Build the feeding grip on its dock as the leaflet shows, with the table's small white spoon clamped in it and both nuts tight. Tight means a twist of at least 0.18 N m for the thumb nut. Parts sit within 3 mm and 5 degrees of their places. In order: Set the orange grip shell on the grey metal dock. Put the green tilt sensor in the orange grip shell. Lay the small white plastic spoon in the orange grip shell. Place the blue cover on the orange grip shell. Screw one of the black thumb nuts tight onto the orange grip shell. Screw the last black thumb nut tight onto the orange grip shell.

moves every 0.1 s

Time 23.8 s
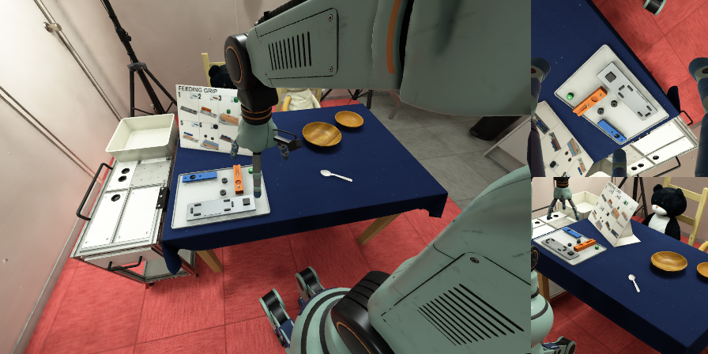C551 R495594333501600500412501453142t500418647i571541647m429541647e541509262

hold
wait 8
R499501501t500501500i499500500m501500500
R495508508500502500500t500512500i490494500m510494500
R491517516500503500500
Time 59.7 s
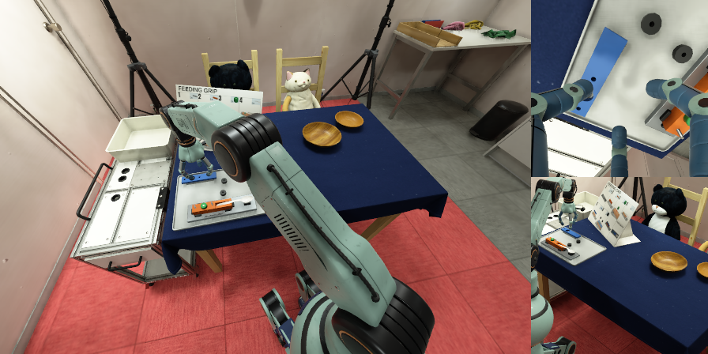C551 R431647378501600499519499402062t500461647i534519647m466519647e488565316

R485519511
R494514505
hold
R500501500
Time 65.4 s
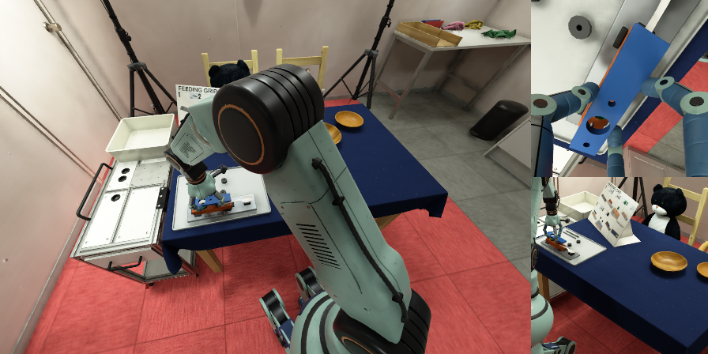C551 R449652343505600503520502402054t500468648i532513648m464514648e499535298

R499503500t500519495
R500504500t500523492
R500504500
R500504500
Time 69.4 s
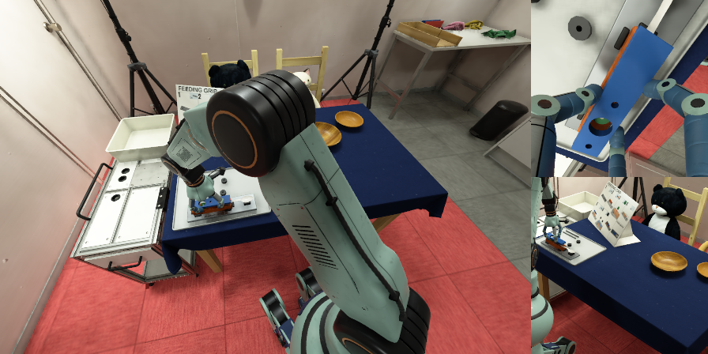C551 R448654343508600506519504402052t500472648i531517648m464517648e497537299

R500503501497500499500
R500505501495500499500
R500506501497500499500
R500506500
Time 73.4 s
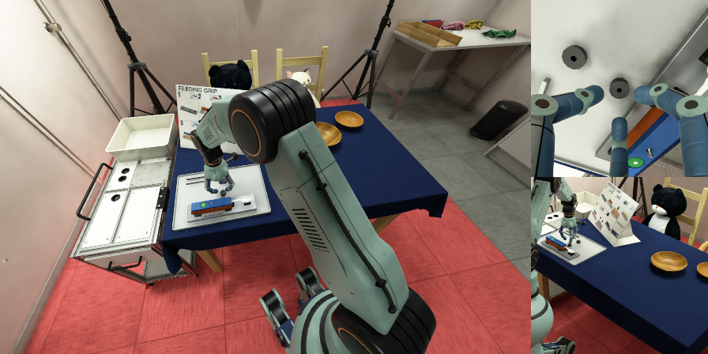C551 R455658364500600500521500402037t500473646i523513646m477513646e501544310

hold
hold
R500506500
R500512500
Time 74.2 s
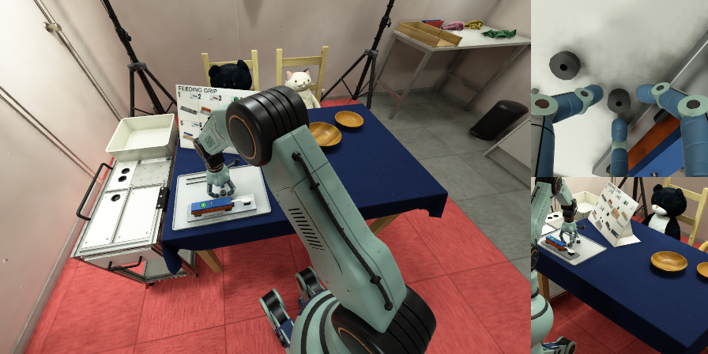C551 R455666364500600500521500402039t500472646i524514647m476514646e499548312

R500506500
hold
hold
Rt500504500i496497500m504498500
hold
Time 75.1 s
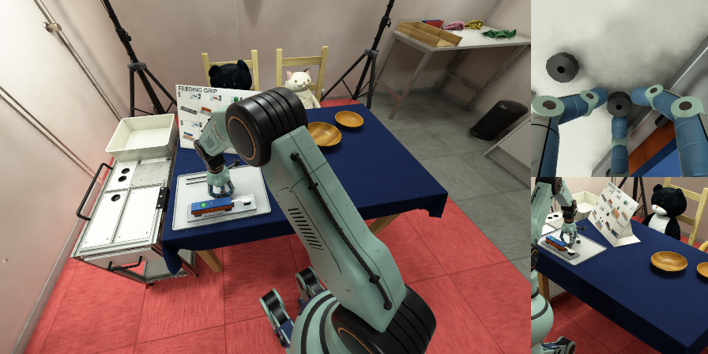C551 R455667364500600500521500402027t500479646i518511647m482511647e499548313

Rt500504500i496497500m504497500
Rt500502500i500499500m500499500
Rt500503498i495497497m505497497
Rt500507496i489494494m510494494
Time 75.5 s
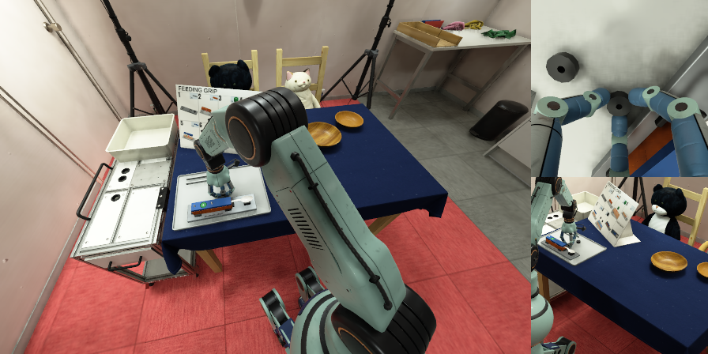C551 R455666364500600500521500402023t500480647i516510647m483510647e499548313

Rt500511495i485492492m514492492
Ri487493493m513493494
Rt500510496
hold
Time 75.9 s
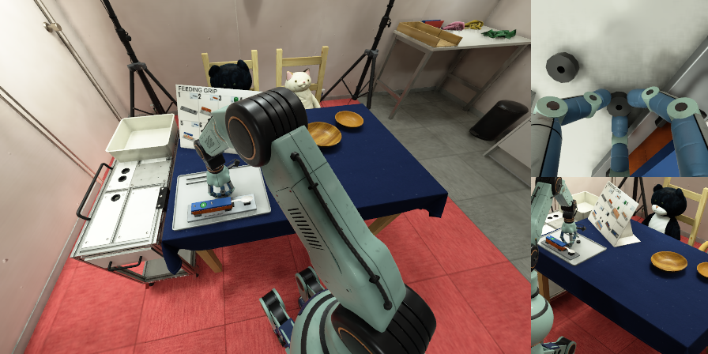C551 R455667364500600500521500402020t500482646i515509646m484509646e499548313

hold
R500494500i487493493
R499487500
R498483498500498500500
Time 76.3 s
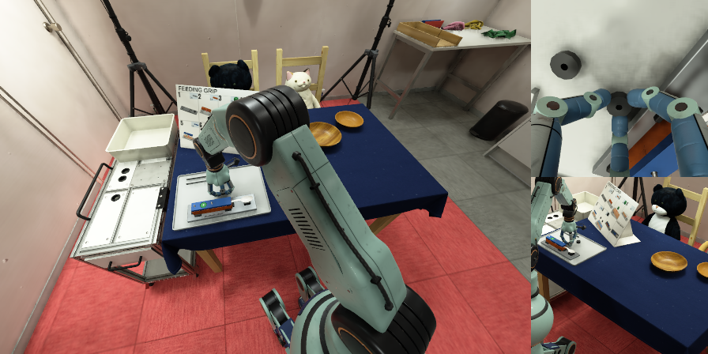C551 R455664364500600500521500402020t500482646i515509646m484509646e499547312

R495480495500496500500
R488477488500491500500
R481475482500486500500
R479475479500484500500
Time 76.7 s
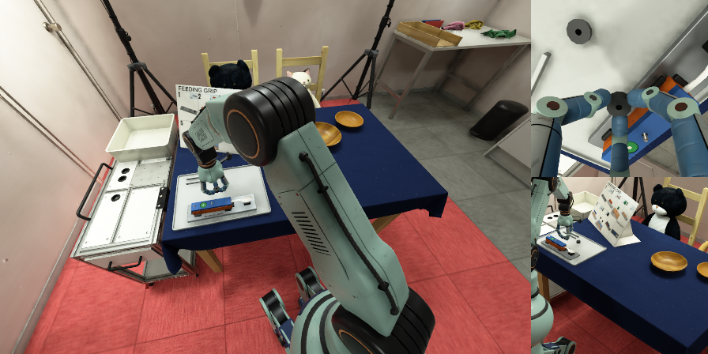C551 R450654359500600500533500406020t500482646i515509646m484509646e500542307

R479476479500484500500
R478477478499484500500
R477480478499484500500
R476486476500484500500
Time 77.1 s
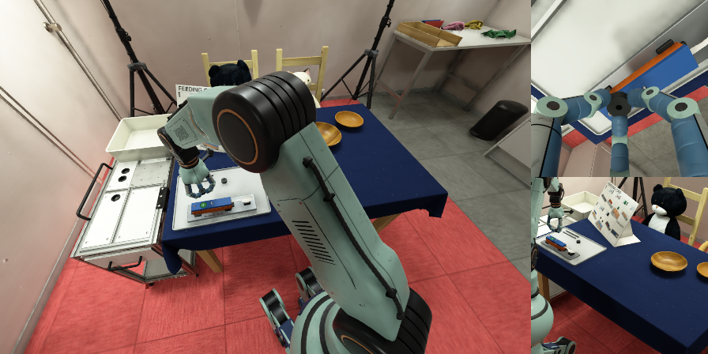C551 R440644350500600500555500417020t500482646i515509646m484509646e498538301

R476494476500485500500
R482505483500489500500
R491514492500494500500
R497511497499497501500
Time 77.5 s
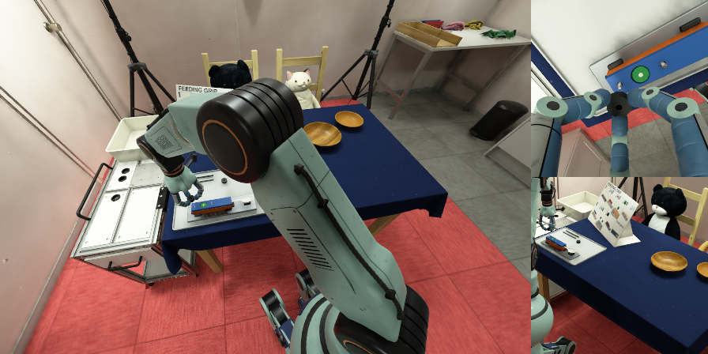C551 R432645343501600500569500427020t500482646i515509646m484509646e494539298

hold
hold
R500500500
R500501500
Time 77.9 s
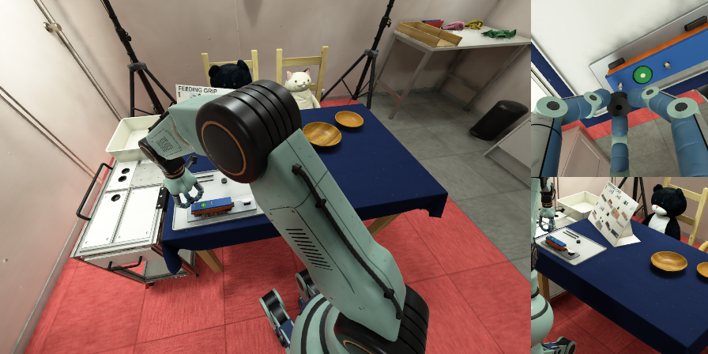C551 R432646342500600500569500428020t500482646i515509646m484509646e494540299

R501507500m512492493
R502513500501500499500
R501513500
R500510499
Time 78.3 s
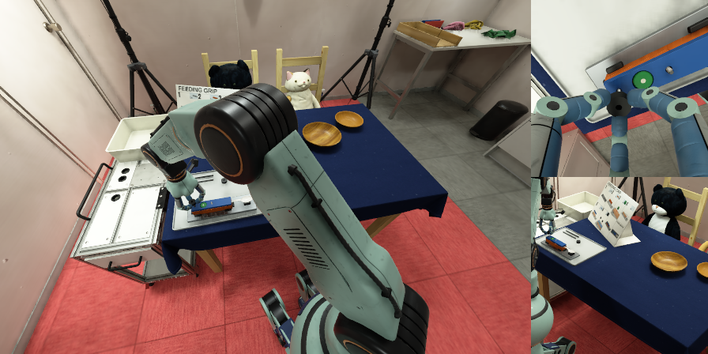C551 R433650342501600500569500428020t500481646i515509646m484509646e493541299

R500507500
R500505500
R500504500
R500504500500504500500
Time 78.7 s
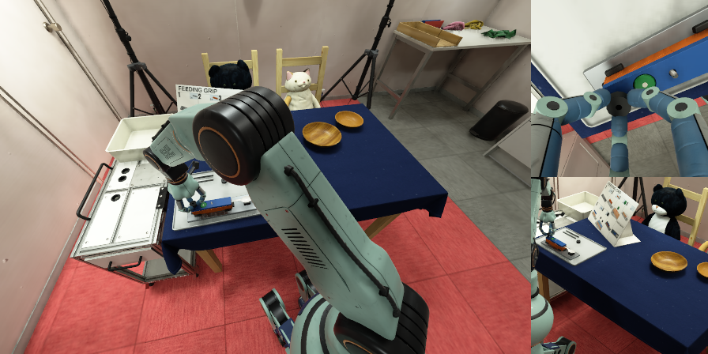C551 R433653342501600500569500428020t500481646i515509646m484509646e492542300

R500503500500525500500
R500502500500547500500
R500501500500558500500
R500501500500558500500
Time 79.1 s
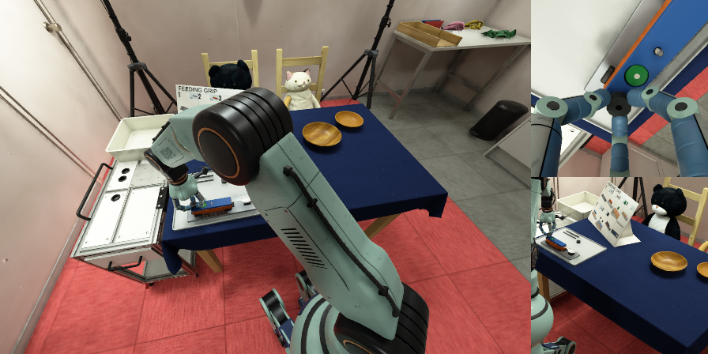C551 R432654342500600500517500402020t500481646i515508646m485509646e491543300

R500501501500559500500
R500501501500559500500
R500501501499560500500
R500501500499559500500
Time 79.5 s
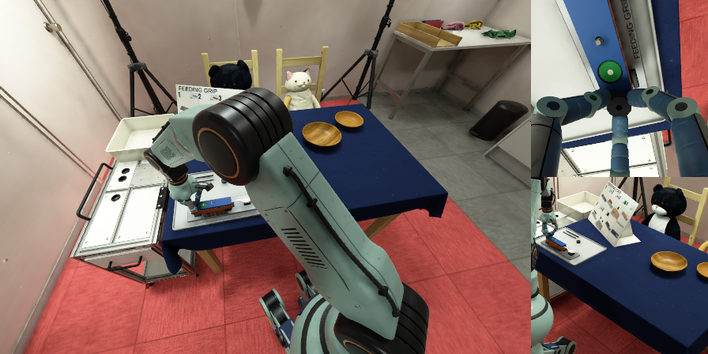C551 R432654342500600500433500425020t500482646i516509646m485509646e491543300

R500501501500559500500
R500501501500558500500
R501501500500559500500i486495493m511491494
R501501500500559500500
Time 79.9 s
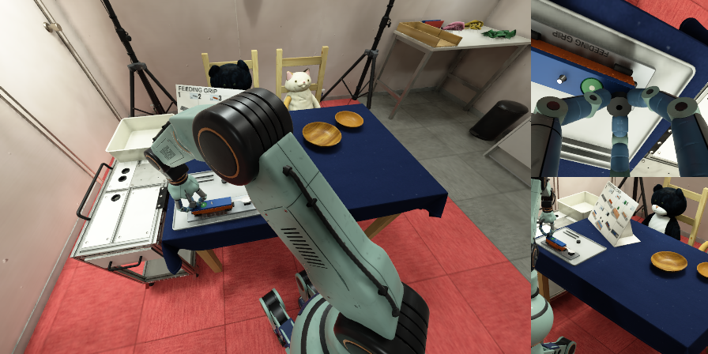C551 R432654342500600500400500505020t500482646i516509646m485509646e491543300

R500501500500559500500
R500501500500559500500
R501501500500560501500
R501501500500560501500
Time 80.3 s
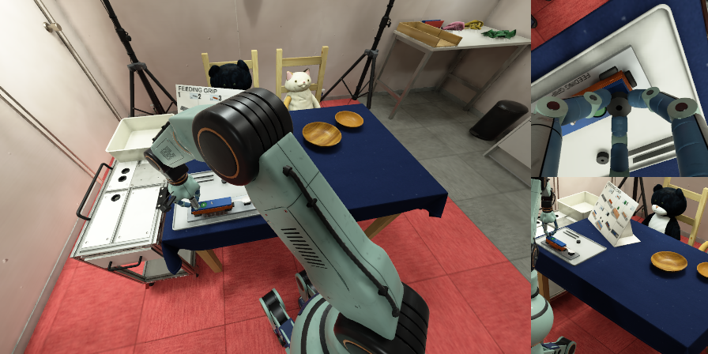C551 R433654342500600501442500581020t500482646i515509646m484509646e492542300

R501501500499559500500
R500501500499558500500
R500501500500559500500
R501501500500558500500
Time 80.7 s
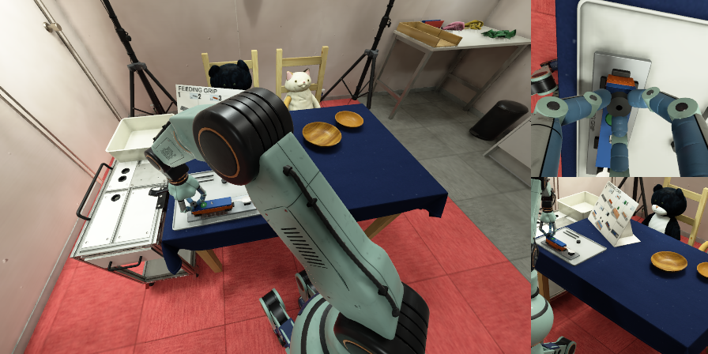C551 R433654342500600500528500596020t500482646i515509646m484509646e491543300

R501501500500559500500
R500501500500560500500
R500501499500560500500
R500501499500558500500
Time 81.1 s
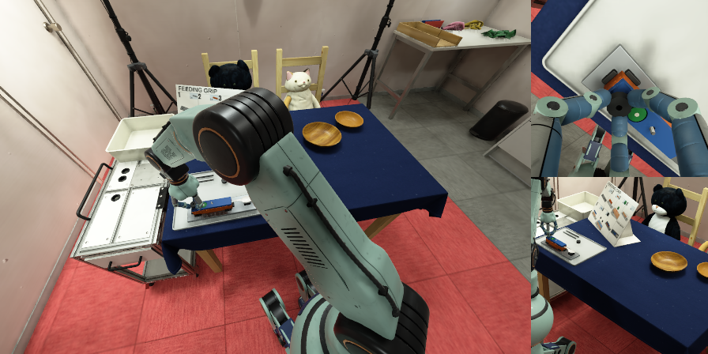C551 R433654342500600500593499538020t500482646i515509646m484509646e492543300

R500501500500559500500
R500501500500556500500i487493494m511492494
R500501499500534500500
hold
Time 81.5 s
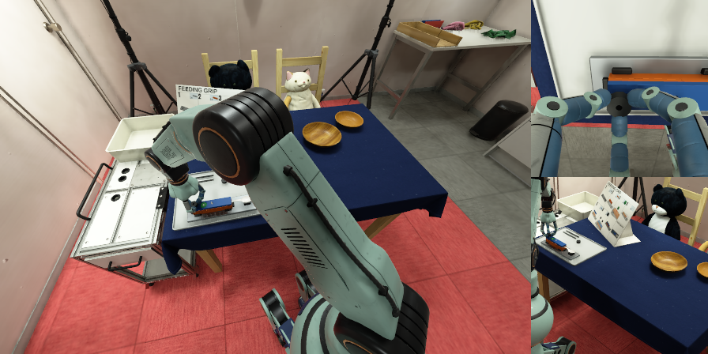C551 R433654342500600500594500466020t500482646i515509646m484509646e492543300

R500501500500502500500
hold
hold
R499501500500496500500t500507497i490495496m509494496
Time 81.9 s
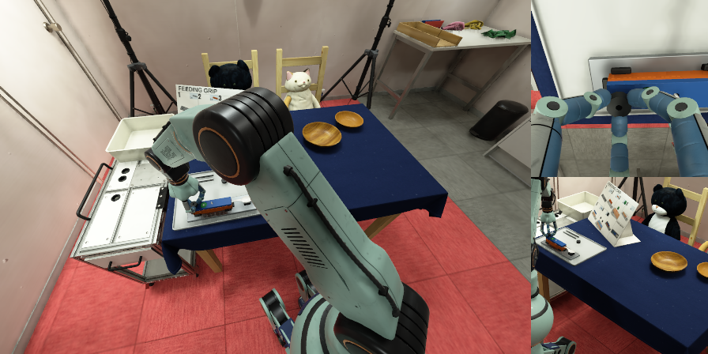C551 R433654342500600500593500464020t500482646i515509646m484509646e492543300

R499501500500490500500t500502499i497498499m503498499
R499501500500471500500t500499500i501500500m499500500
R499501500500451500500t500497500i503501500m497502500
R499501500500441500500t500497500
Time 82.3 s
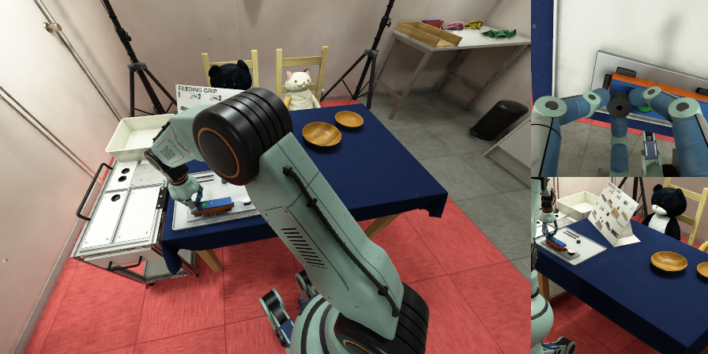C551 R432654342500600500600500504024t500480646i517510647m482510646e491543300

R500501500500440500500
R500500499500440500500i502501500
R501500499500441500500
R501500500500442500500m499500500
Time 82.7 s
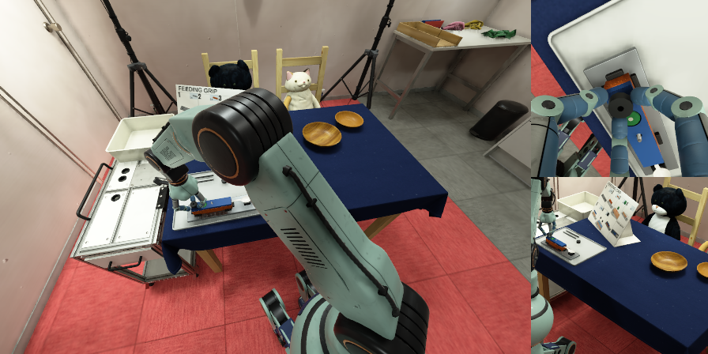C551 R433654342501600500559499581028t500478646i519511646m481511646e491543300

R500500501500441500500t500499500m499501500
R500500501500442500500
R500500500500442500500
R500500500500442500500
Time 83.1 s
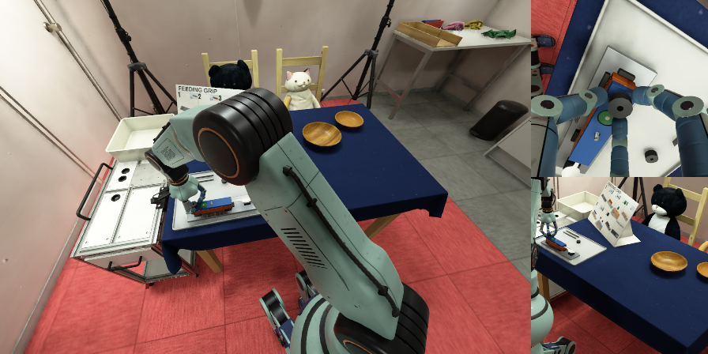C551 R433654342500600500473500596030t500477646i520511647m480512646e491543300

R500500500500442500500
R500500500500441500500
R500500501500441500500
R500500501500441500500
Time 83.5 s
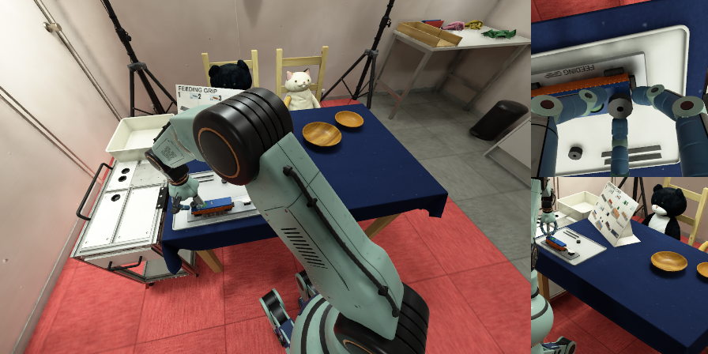C551 R433654342500600500408500539030t500477646i520511647m480512646e492543300

R500500500500441500500
R500500500500442500500
R500500500501441500500
R500500500501441500500
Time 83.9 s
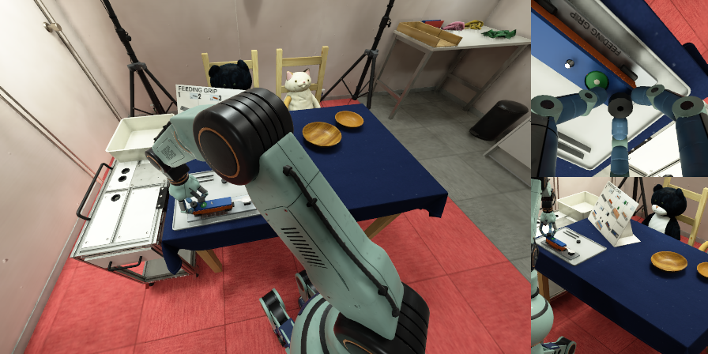C551 R433654342500600500412500453030t500477646i520511647m480512646e492543300

R500500500500440500500
R499500500500441500500
R499500500500442500500
R500500500500441500500
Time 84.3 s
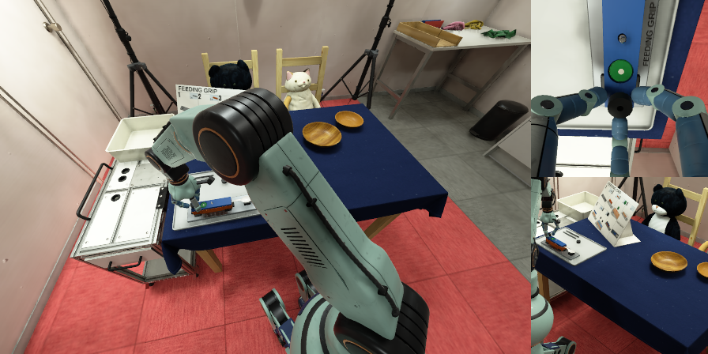C551 R432654342500600500481500402030t500477646i520511647m480512646e491543300

R500500500501441500500
R500500500501442500500
R500500500500445500500
R500500500500466500500
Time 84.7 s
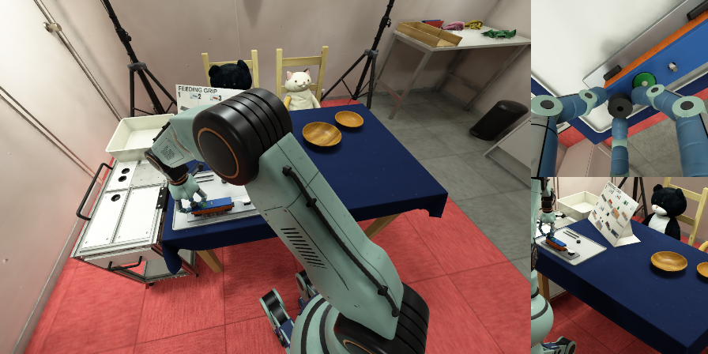C551 R432654342500600500556500417030t500477646i520511647m480512646e491543300

hold
hold
hold
R500499500500501500500t500504500i496498500m503498500
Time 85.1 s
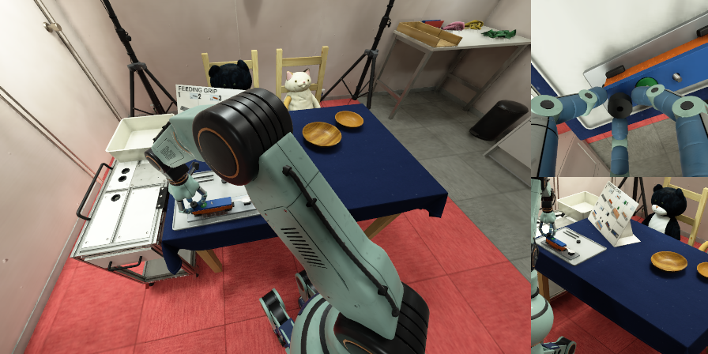C551 R432654342500600500571500430030t500477646i520511647m480512646e491543300

R500499500500502500500
R500499500500503500500i496498500m503498500
R500500500500508500500t500504501i496497500m503498501
R500500500500528500500i500500499m504498501
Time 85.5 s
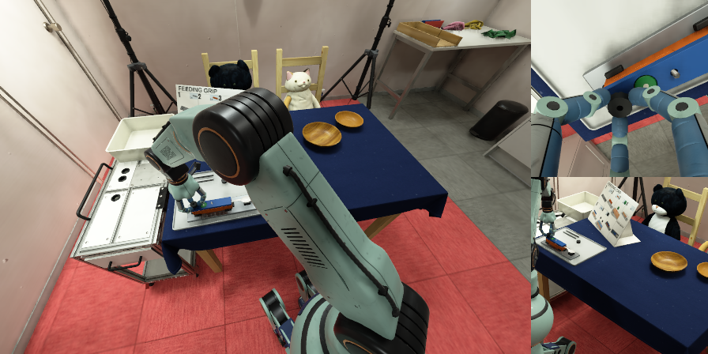C551 R432654342500600500561500421023t500481647i517509647m483511647e491543300

R500500500500548500500t500500499i498499499m501499499
R500501500500556500500t500504497i492497496m506495496
R501501500500559500500t500508495i486493493m510492493
R501500500499560500500t500510495i484492492m513491492
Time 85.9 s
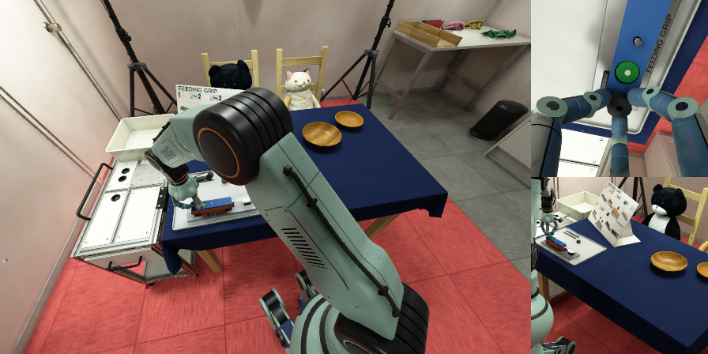C551 R433654342500600501481501402021t500482646i516509646m484509646e492543300

R500500500499559500500t500510496i486493493m513492493
R500500500500559500500
R500500500500558500500
R500500500500559500500
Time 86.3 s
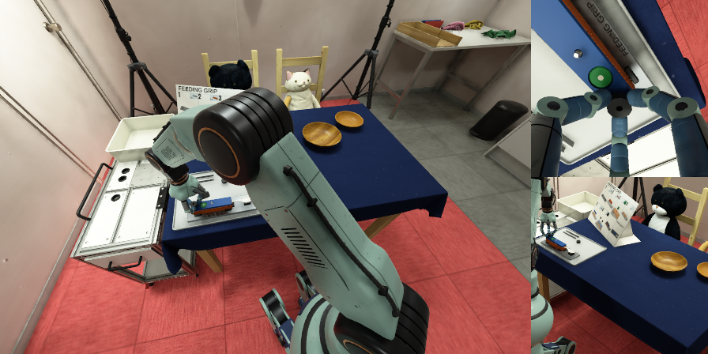C551 R433654342500600500411500454020t500482646i516509646m484509646e492543300

R501500500500559500500
R501500500500558500500
R500500500499560500500
R500500500499559500500
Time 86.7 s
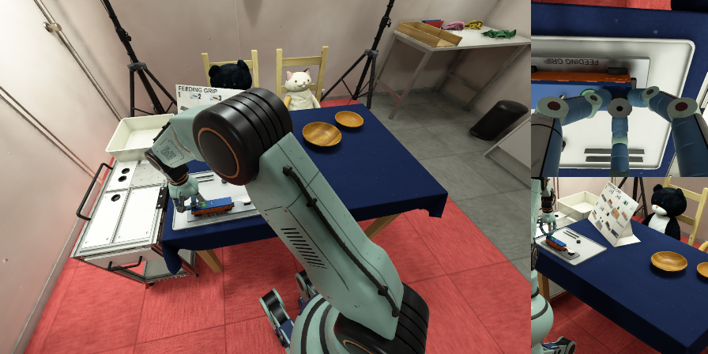C551 R433654342500600500409500541020t500482646i516509646m484510646e492543300

R501500500500559500500
R501500499500559500500
R500500500500559500500
R500500500500560500500
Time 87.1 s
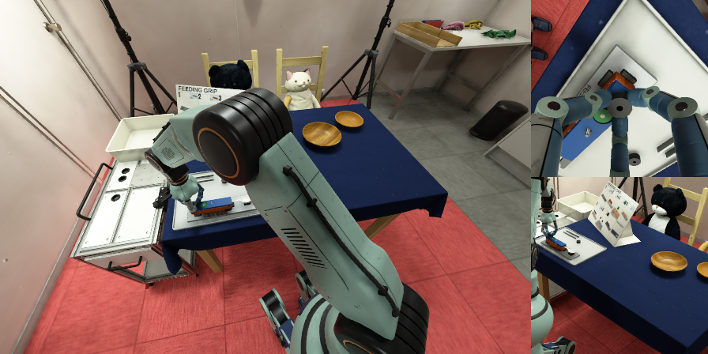C551 R433654342501600500475500597020t500482646i516509646m484510646e491543300

R500500500500559500500
R500500500500559500500
R500500500500559500500
R500500500500558500500
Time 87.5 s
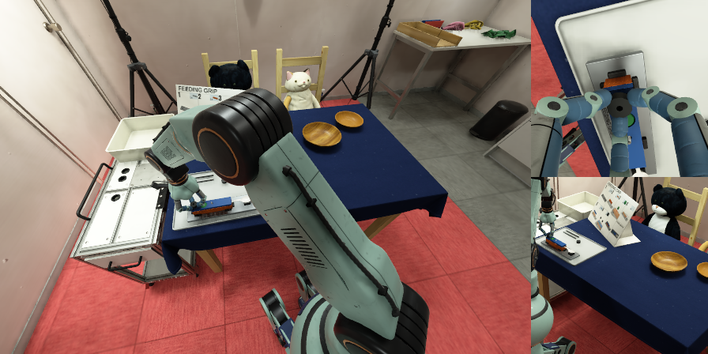C551 R433654342501600500560500580020t500482646i516509646m484509646e491543300

R500500500500559500500
R500500500500560500500
R500500500500559500500
R500500500500559500500
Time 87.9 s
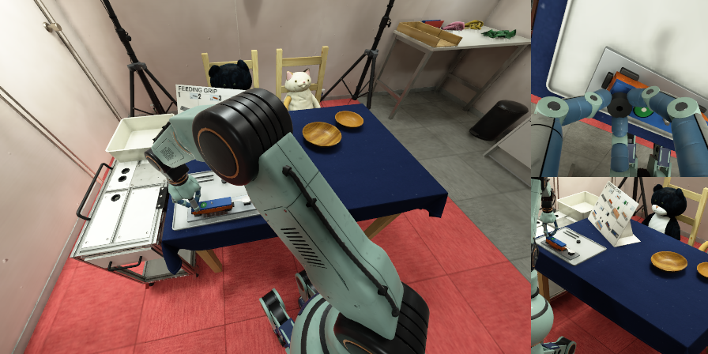C551 R432654342500600500600500503020t500482646i516509646m484509646e491543300

R500500500500555500500
R500500500500534500500
R500500500500513500500
Rt500508496i488495495m510493495
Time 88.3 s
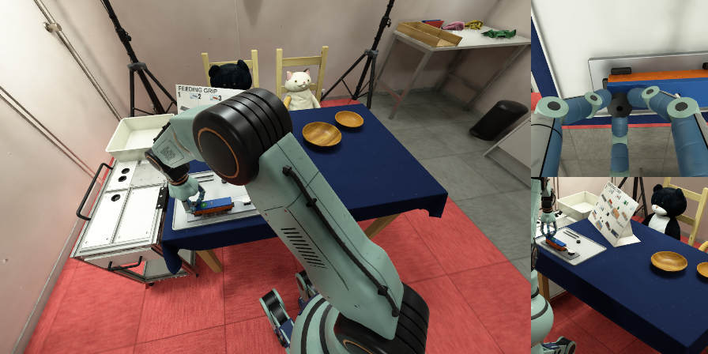C551 R432654342500600500592500461020t500482646i516509646m484509646e491543300

Rt500506497i490497496m508494496
R500500500500499500500t500505498i493497497m506496497
R500500500500497500500t500502499i498499499m502499499
R500500500500491500500t500499500i501500500m500501500
